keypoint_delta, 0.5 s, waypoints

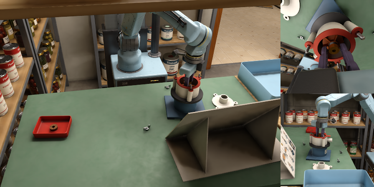R 211 576 853, -1 100 -1, -56 -1 -83, 31. Base. Camera 721, 0 61 79, 100 -1 0

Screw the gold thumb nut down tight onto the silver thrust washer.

R483500501452500504554501497 B500500500
